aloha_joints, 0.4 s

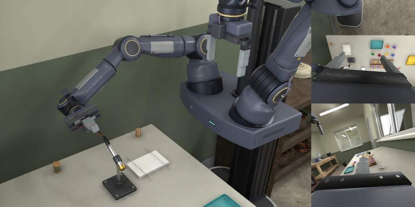R joints 0 81 2 40 79 86 73, 653 62 982, -4 98 17, 97 8 -22, 0. L joints 0 -2 12 82 -20 103 8, 350 276 1210, 0 0 -100, 0 100 0, 110. Torso joints 493. Camera 926 882 1567, -44 -74 -51, -86 51 0
[-0.004, -0.037, 0.206, 1.433, -0.344, 1.806, 0.140, 1.00, -0.003, 1.412, 0.027, 0.699, 1.372, 1.497, 1.272, 0.00, 0.493]

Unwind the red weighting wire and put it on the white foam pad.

[-0.004, -0.037, 0.206, 1.433, -0.344, 1.806, 0.140, 1.00, -0.006, 1.409, 0.011, 0.716, 1.388, 1.410, 1.767, 0.00, 0.493]
